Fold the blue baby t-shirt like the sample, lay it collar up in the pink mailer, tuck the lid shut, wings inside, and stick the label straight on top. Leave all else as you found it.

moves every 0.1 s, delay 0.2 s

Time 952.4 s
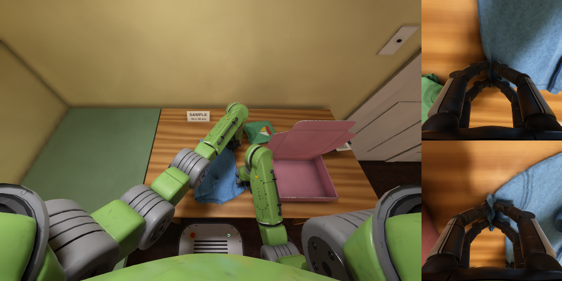C558 R539686309500600500400500501001t518493648i518510647m482507646r482489647e548643235 L526686359500600500400500501000t519505648i518489648m482492647r482508648e483613296 E500557

Ri500499500m500495500r500506500 Lm500508498r500493498
Rm500494499r500507499 Lt500488494i500518492m500516491r500483491
Rt500505498i500495498m500495498r500507497 Lt500478488i500533482m500531481r500469481
Rt500516492i500479490m500479489r500523488 Lt500469479i500544469m500542468r500458467
Rt500526485i500466479m500466477r500536477 Lr500459468
Rt500531480i500460471m500460469r500542469 Lm500538471r500462470
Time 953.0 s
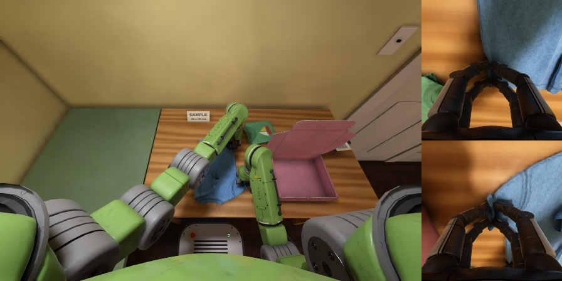C558 R539686310499600500400499501001t518493648i518509647m482506648r482490648e548643236 L526686359500600500400500501000t519504648i518490648m482494647r482504647e483613296 E500557

Ri500460472m500460470 Lr500463471
Rr500541470
Lr500462471
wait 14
L500500499i500542470
L501500499499500500500t499479486i500533479m500528480r500472480
L501499499t500500495i500509493m500504494r500496494
L502499499499500500500t500518499i500488499m500483500r500517500
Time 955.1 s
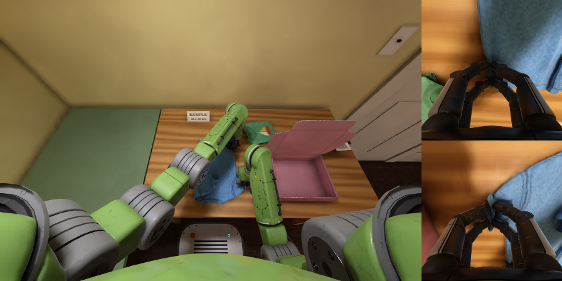C558 R539686309500600500400500501000t518493647i518508646m482505647r482491647e548643235 L526686359500600500400500501000t519504648i518490647m482495646r482504647e484613296 E500557

L502499499499500500500t500520500i500483500m500480501r500521501
L502498500499500500500t500520501i500480501r500519502
L502498500499500500500t500508500i500490501r500510501
L502499499499500500500t500501500i500497500
